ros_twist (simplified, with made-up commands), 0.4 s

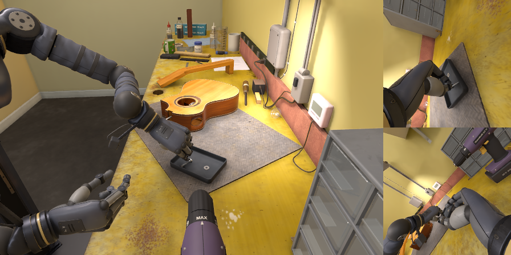R 582 78 141, -21 98 0, 98 21 0, 14, tips 15 26 124, 15 67 126, 6 43 75, -10 41 66, -22 39 60. L 596 304 43, 12 49 -86, -99 16 -5, 0, tips 14 -41 124, 16 -52 126, 6 -44 65, -10 -42 58, -22 -41 52. Camera 925 -146 495, -47 70 -53, 84 53 -4

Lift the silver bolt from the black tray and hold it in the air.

right_twist: {linear: {x: 0.000, y: 0.000, z: 0.000}, angular: {x: 0.00, y: 0.00, z: 0.00}}
right_gripper: {position: 0.014}
right_thumb: {thumb_x: 0.000, thumb_y: 0.000, thumb_z: 0.000}
right_index: {index_x: 0.000, index_y: 0.000, index_z: 0.000}
right_middle: {middle_x: 0.000, middle_y: 0.000, middle_z: 0.000}
right_ring: {ring_x: 0.000, ring_y: 0.000, ring_z: 0.000}
right_little: {little_x: 0.000, little_y: 0.000, little_z: 0.000}
left_twist: {linear: {x: 0.001, y: 0.002, z: 0.005}, angular: {x: -0.18, y: 0.06, z: -0.11}}
left_gripper: {position: 0.002}
left_thumb: {thumb_x: 0.000, thumb_y: 0.033, thumb_z: 0.003}
left_index: {index_x: -0.002, index_y: -0.032, index_z: 0.003}
left_middle: {middle_x: 0.001, middle_y: 0.000, middle_z: 0.015}
left_ring: {ring_x: 0.001, ring_y: 0.003, ring_z: 0.011}
left_little: {little_x: 0.000, little_y: 0.003, little_z: 0.010}
